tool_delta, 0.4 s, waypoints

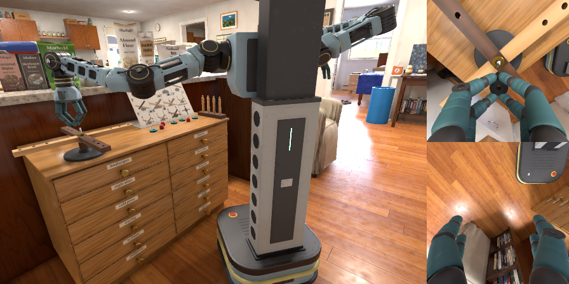R 576 104 1320, 0 100 0, -98 0 -21, 112, tips 19 -66 131, 19 66 131, -19 66 131, -19 -66 131. L -542 202 846, 0 100 0, 99 0 11, 2, tips 20 9 130, 19 -9 130, -19 -8 130, -19 9 130. Base. Camera 1036, -1 34 94, 100 3 0

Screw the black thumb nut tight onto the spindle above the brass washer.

R500500500 L518500505500500500501t499500500i500499500m500499500r500500500 B500500500
